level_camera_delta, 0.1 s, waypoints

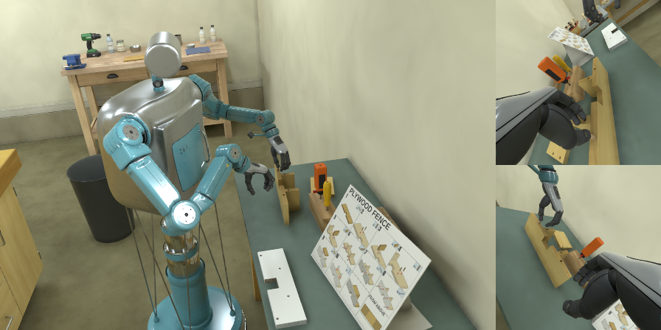R -24 857 1394, 4 100 3, 90 -5 44, 40, tips 15 19 124, 21 74 125, 4 75 126. L 70 926 1683, 1 100 1, -61 0 79, 18, tips 15 -30 124, 24 -63 125, 6 -63 125. Base. Camera 1055, -4 47 88, 100 8 0

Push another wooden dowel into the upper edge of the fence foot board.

R502501501500500500501t500500500i500500500m500500500 L499519502500500500501t500500500i501500500m500500500 B500500500
